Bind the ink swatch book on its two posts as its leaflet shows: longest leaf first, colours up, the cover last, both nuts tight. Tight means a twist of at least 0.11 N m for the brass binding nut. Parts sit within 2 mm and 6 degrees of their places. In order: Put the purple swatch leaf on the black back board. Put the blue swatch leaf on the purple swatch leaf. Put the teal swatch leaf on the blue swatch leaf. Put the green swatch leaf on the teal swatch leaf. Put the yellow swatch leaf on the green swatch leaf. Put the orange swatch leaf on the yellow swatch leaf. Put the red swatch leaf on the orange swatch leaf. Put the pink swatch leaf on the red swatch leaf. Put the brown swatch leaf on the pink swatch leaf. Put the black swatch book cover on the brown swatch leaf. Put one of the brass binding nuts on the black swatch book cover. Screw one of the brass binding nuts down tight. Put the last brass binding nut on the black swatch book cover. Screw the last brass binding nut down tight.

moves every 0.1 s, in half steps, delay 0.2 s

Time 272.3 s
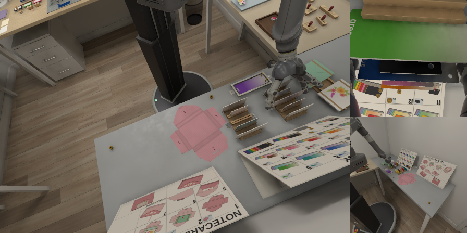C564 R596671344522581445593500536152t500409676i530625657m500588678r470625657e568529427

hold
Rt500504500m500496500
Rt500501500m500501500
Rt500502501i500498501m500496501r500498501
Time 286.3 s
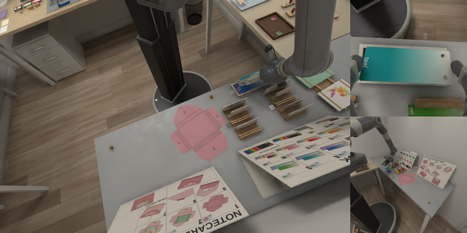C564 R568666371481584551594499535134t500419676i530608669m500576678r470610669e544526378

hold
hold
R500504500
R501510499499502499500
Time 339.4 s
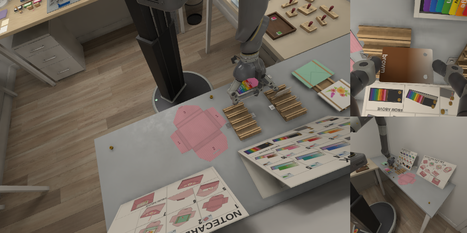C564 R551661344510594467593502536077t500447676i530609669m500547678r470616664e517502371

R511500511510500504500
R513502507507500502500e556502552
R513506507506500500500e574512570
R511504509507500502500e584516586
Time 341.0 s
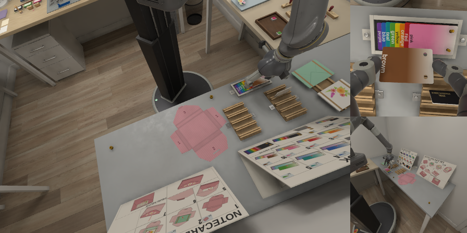C564 R568661363488598518593504536077t500447676i530609669m500547678r470616664e560516411

R526518530537502512500e504568449
R521530524537504512500
R511534517532504510500
R504532510525504506500
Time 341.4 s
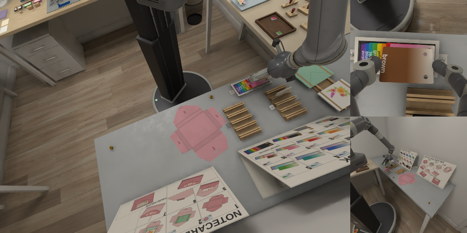C564 R574663371478588543593505536077t500447676i530609669m500547678r470616664e562528405

R500522506516502502500
hold
hold
R501506501501502496500
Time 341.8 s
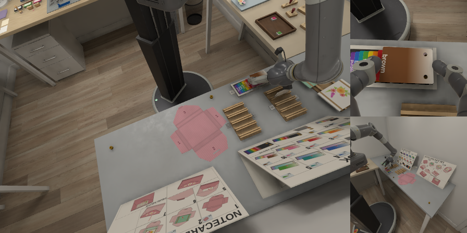C564 R575669373475579556593504536077t500447676i530609669m500547678r470616664e561542395

R501514501
R501516501
R501514501
R500508500
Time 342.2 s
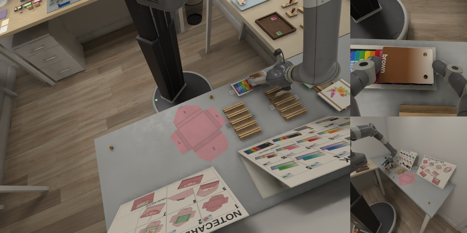C564 R575671373477579557594502535077t500447676i530609669m500547678r470616664e560543394

hold
hold
hold
R500500500500500500500
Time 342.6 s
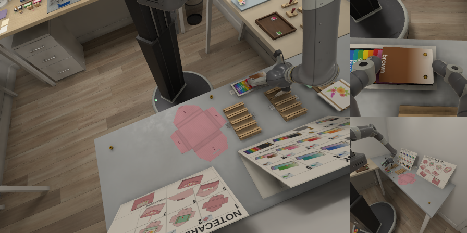C564 R575672373476579557594503535077t500446676i530609669m500547678r470616664e560545393

hold
hold
hold
hold
R500502500501500499500t500502500m500497500
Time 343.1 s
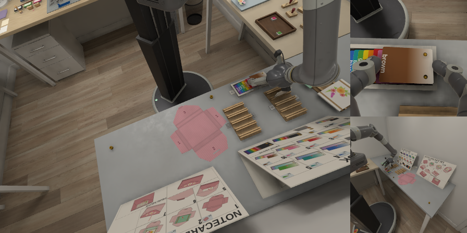C564 R575672374476579557594504535077t500446676i530609669m500547678r470616664e560545394

R500504500t500501500m500499500
R500504500501500499500t500499500m500501500
Rt500497500m500503500
R499504499500500497500t500496500m500504500
R499502499m500503500
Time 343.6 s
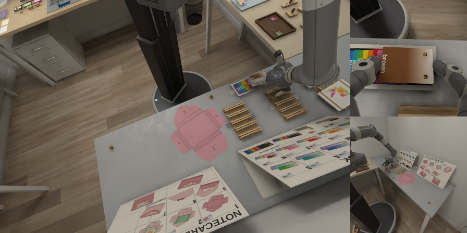C564 R576672373476578557594503535079t500446676i530609669m500548678r470616664e560545393

R500490497492500494500
R502478493483498488500t500497500
R506468489475498485500t500501500i500507495m500503500r500504497
R509468486471498484500i500511492r500506495
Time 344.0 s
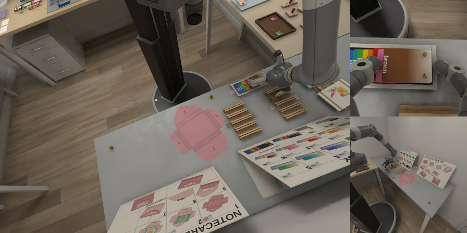C564 R576671373477580555594503534085t500443676i530609669m500551678r470616664e560543394

R516470482469498485500i500512491m500502500
R520474478468498487500i500509493r500505495
R523478478468498487500t500501500i500506495r500504496e506454555
R524482476468500487500
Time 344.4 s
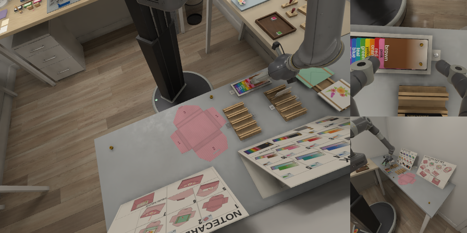C564 R579664369488593535593499536087t500443676i530620661m500553678r470621660e561524406

R526484475466500488500i500502498r500505496
R526482472466500488500
R526484475466498488500
R526484475466498488500
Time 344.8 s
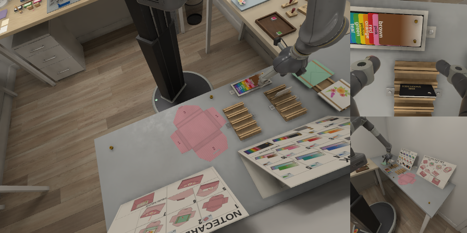C564 R584661363496599514593499536086t500444676i530624658m500553678r470621661e562518414

R526484475468500487500
R526484475469500488500
R520488478473500490500
R514492486479500493500
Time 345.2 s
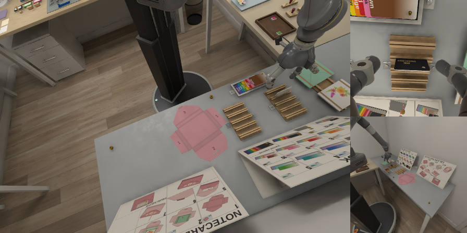C564 R589657357505599490593499536086t500444676i530624657m500553678r470625657e561512422

R507496493
hold
hold
hold
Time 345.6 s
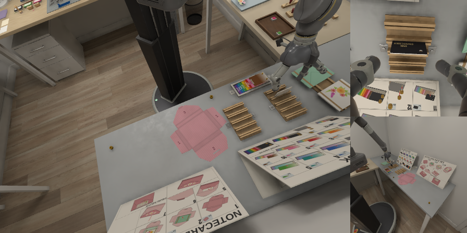C564 R593655353510596475593499536086t500444676i530624657m500553678r470625657e561510426

R500510500490498496500
R500520500482498493500
R497522500479500493500
R497522500476500493500
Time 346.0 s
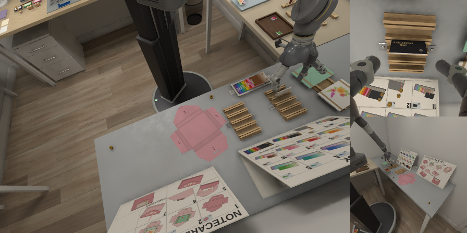C564 R593657353513595471593499537086t500444676i530624657m500553678r470625657e561510425

R500524500473500490500e469496405
R501524499472498488500e481516423
R504528501470498487500e502538453
R504538504470498487500e520558480
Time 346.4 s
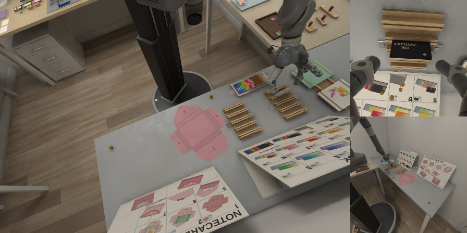C564 R593662352519585451593500537086t500444676i530624657m500553678r470625657e556510408

R503540503475498488500e527562496
R500536503482498493500e524556502
R500524503489498494500e517538506
R499512501494500497500e510518507
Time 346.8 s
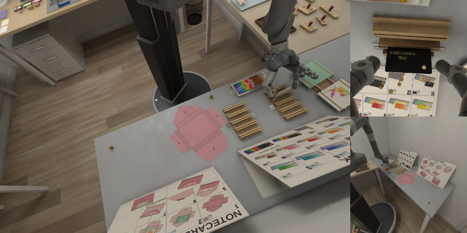C564 R593669352525574438593500538086t500444676i530624657m500553678r470625657e559519406

Re504506504
hold
hold
Rt500505500m500495500
hold
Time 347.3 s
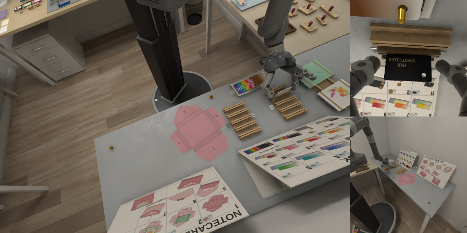C564 R593671352526571435593500538086t500444676i530624657m500553678r470625657e562524407

Rt500505500m500495500
Rt500505500m500495500
Rt500505500m500495500
Rt500505500m500495500
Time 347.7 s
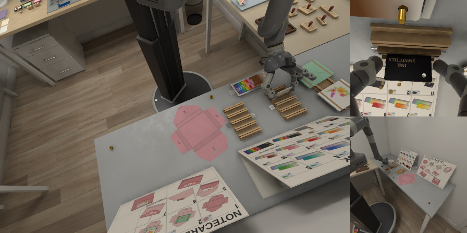C564 R593671352526571435593500538077t500448676i530624657m500548678r470625657e562524407

Rt500505500m500495500
Rt500501500m500499500
Rt500502500i500498502m500495500r500498501
Rt500503500i500493506m500494499r500495504
R500492500t500504500r500493506
R500478500i500492506r500493506
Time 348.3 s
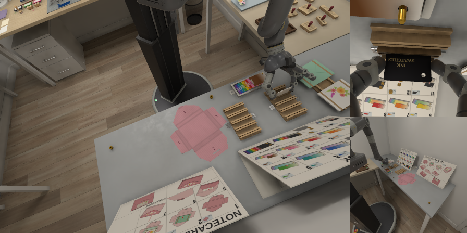C564 R593671352526572435593500538069t500452676i530624657m500544678r470624657e562524407

R500466500506500503500i500492506r500492506
R501462499514502506500i500493505r500493505
R499466499521502510500i500493504r500494504
R494474503530504513500i500495503r500495503
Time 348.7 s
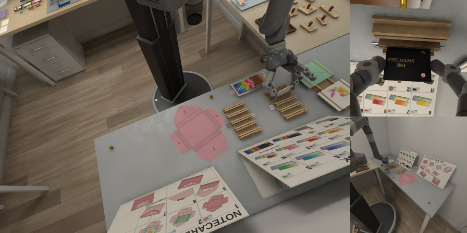C564 R593666353525574437593500538068t500452676i530614666m500544678r470615665e559516407

R491482508532504513500
R486492514530502513500
R484502515528500512500
R488506514523500509500
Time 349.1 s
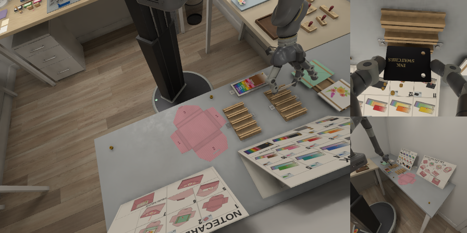C564 R592661354518585451593501536068t500453676i530608669m500544678r470609668e555509409

R493500510517500506500e551544627
R498492510514500506500e540544607
R501490510513500504500e518524553
R490498507517502509500e508516514
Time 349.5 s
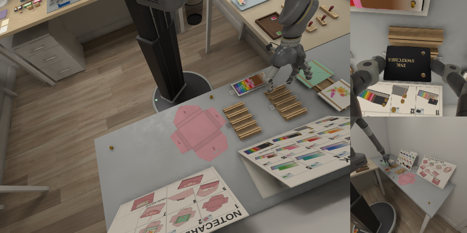C564 R589662357512594467593501536068t500453676i530608669m500544678r470609669e562512426

R483502511525502512500e507516496
R481502518530502513500e506516486
R480500520532502513500e505516473
R481500518534502515500
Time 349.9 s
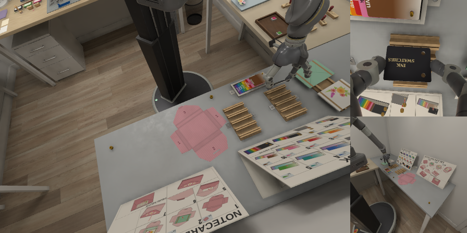C564 R587661360506598480593502536068t500453676i530608669m500544678r470609669e565516433

R481502518535500516500
R480504520534500515500
R481502518535502513500
R481502518535502513500
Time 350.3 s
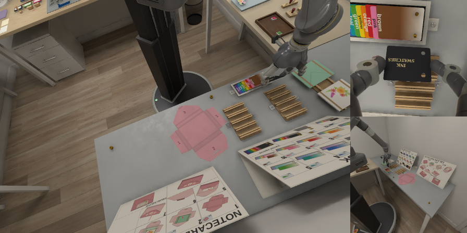C564 R583661365495600504593503536068t500453676i530608669m500544678r470609669e565520426

R483506517535502513500
R487512515535502513500
R490518513535500513500
R493522510535502513500
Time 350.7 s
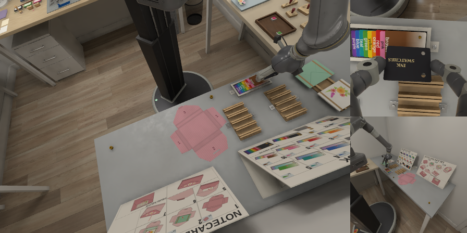C564 R579661369485595529593504536068t500453676i530608669m500544678r470609669e565525414

R493526507535502513500e488580436
R494528506532502510500
R499526504527502507500
R499518501518502505500
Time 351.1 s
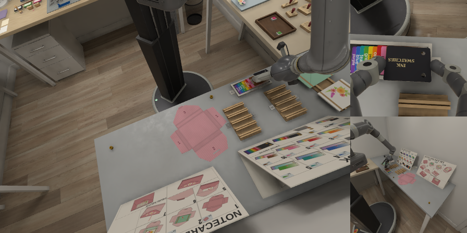C564 R577665372476582551593504536068t500453676i530608669m500544678r470609669e563539400

R499510501510502502500
hold
R500500500
hold
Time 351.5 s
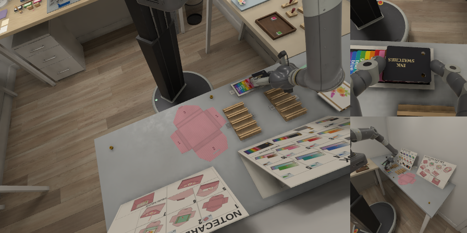C564 R576669373474573563593503536068t500453676i530608669m500544678r470609669e560551392

R500502500
R500506500499500501500
R501510501
R503512500
R501510499
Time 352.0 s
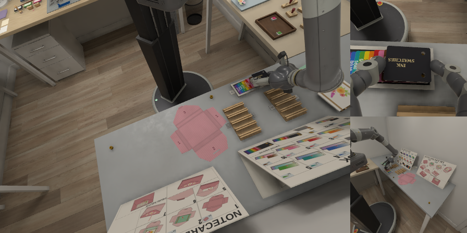C564 R576670373474573563593503536068t500453676i530608669m500544678r470609669e560551392

R499506499
hold
hold
hold
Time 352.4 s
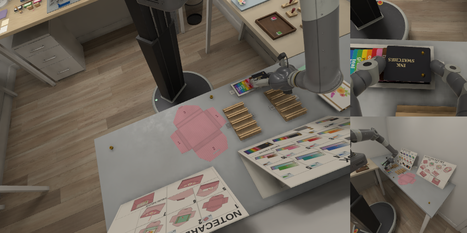C564 R577671373473573563593504535068t500453676i530608669m500544678r470609669e560553392

hold
hold
R500500500500500500500
hold
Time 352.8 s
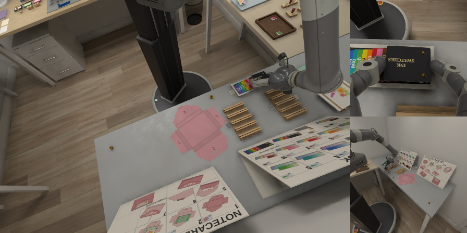C564 R577671373473573563593504535068t500453676i530608669m500544678r470609669e560553392

hold
hold
R500502500t500503500m500496500
R499504501501500499500t500501500m500499500
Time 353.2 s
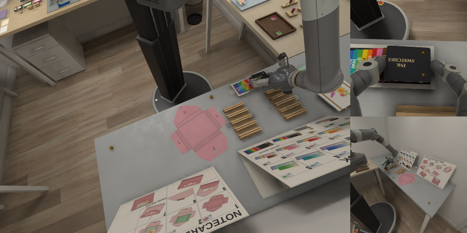C564 R577671373473573563593505535068t500453676i530608669m500544678r470609669e560553392

Rt500499500m500501500
Rt500497500m500502500
Rt500496500m500503500
R500500500t500494500i500501499m500505500r500501499
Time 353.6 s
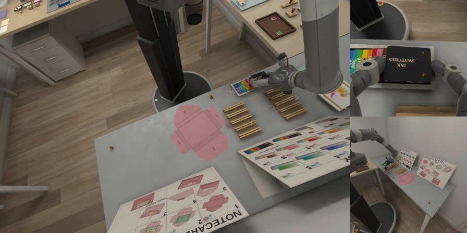C564 R577671373473573563593504535070t500452676i530608669m500545678r470609669e560554392

R497486500499498499500t500485500i500509494m500513500r500508495
R494470497496498496500t500481500i500512492m500514500r500511492
R486460491486500491500t500489500i500511492r500511492
R475460485478500488500t500496500i500508493r500509493
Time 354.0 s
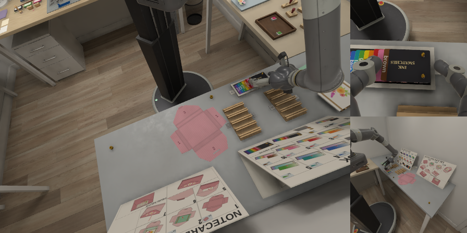C564 R576670373473573562593504536087t500443676i530613666m500554678r470613666e560552392

R469464483473498487500i500506495
R468470481470498487500r500503497e505418551
R468472481470498487500r500501499
R468474484470498487500
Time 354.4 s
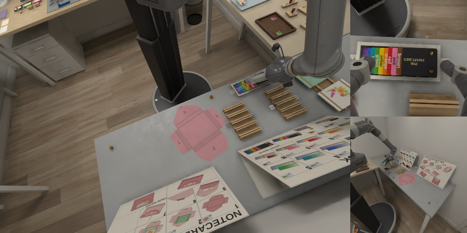C564 R571662369480585549593501536102t500436676i530624658m500561678r470624658e561534398

R473478487476498490500
R480484488482500493500
R490492493
hold
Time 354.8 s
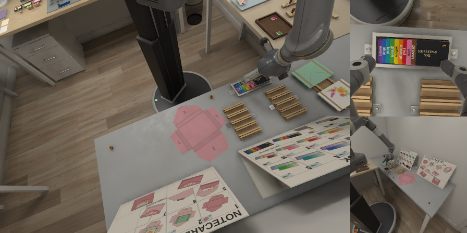C564 R565657365488594531593500536101t500436676i530625657m500561678r470625657e560519408

hold
hold
Rt500499500m500502500
Rt500491502m500509502
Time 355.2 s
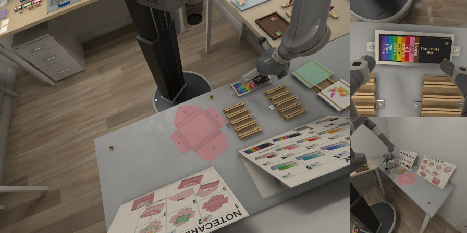C564 R564656365489595529593500536101t500436676i530625657m500561678r470624657e559516409

Rt500485503m500519502
Rt500477500m500524500
Rt500478498m500520498
Rt500485498
hold
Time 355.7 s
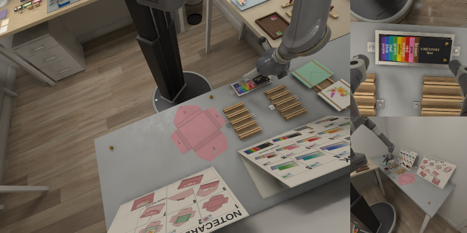C564 R564656365489595529593500536134t500422678i530625657m500580680r470624657e559516409

Rt500498499
hold
R497500500500502500500t500508499m500492500
R494500500497508500500t500511499m500488500
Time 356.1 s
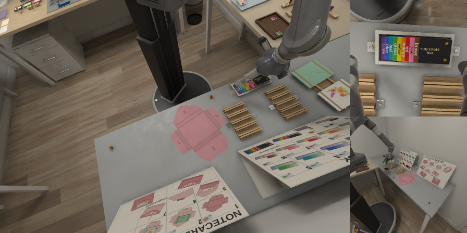C564 R564656365489595529593500536152t500407677i530625657m500591678r470624657e559516409

R490500498497518500500t500511500m500489500
R487500498496526501500t500509499m500489499
R483502497494532503500t500508500m500489500e501498507
R480502497494540503500t500507500m500489500e501498507
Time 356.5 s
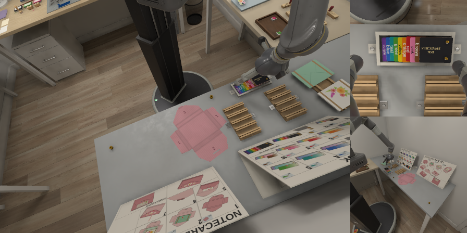C564 R563656365491595528596501530138t500418676i530625657m500579678r470624657e559516409

R475504497494548503500t500506500m500488500e500498503
R470504495493554501500t500506500m500489500e500494506
R468504495490560501500t500507500m500489500e501494510
R466502497491564503500t500508499m500488500e503496514
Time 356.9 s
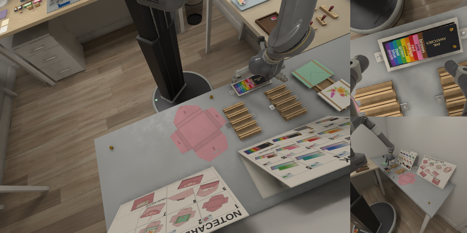C564 R558657364498597525600504494113t500427676i530625657m500564678r470624657e559515410

R467504498491564503500t500509499m500488500
R467504498490564504500t500509500m500488496
R466504497490562504500t500509500m500488490
R467504498490562504500t500509500m500487483
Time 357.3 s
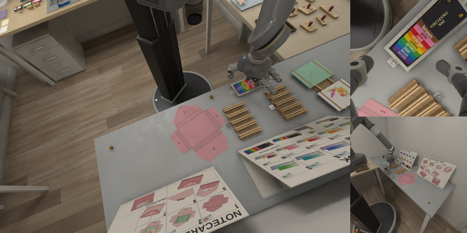C564 R551658363507598517585503447091t500436676i530625657m500550678r470624657e560515414

R469504497493564504500t500510500m500489486e511510520
R468504495496564504500t500510500m500490492e514516520
R468504495497564506500t500511493m500490497
R468504495498564507500t500512488m500488499
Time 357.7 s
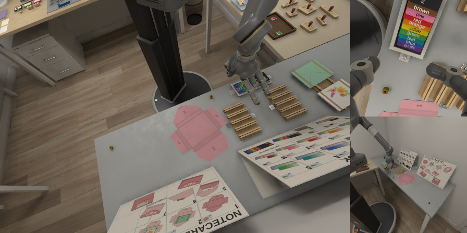C564 R545659362510599508555502416067t500445676i530625657m500535663r470624657e561515416

R469504497500562506500t500512484m500495500
R470506495500562506500t500512487m500495500
R469504494501564507500t500509492m500497500
R468504495501564507500t500507497e510522507
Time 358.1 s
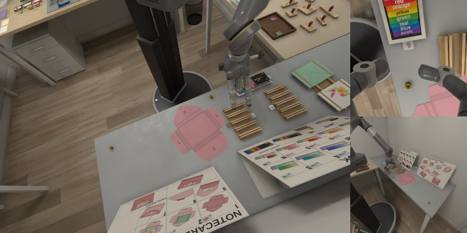C564 R538660361508600503508502400040t500460666i530625657m500523660r470624657e563519419

R469506497500564506500t500505500e511524509
R470504495500564506500t500505501e508522503
R469504494501564504500t500507501e507520499
R469508494501564504500
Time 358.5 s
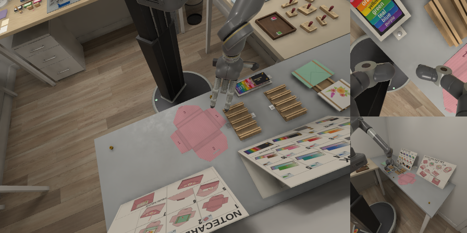C564 R531661360504600500459502409028t500470657i530625657m500520660r470624657e565523420

R470510495501564504500t500505500
R472512497500564503500t500502499i500499501m500494498r500498501
R472514497499564501500t500502500i500500499m500499500r500501500
R473514495500560500500t500503498i500499501m500495498r500499501
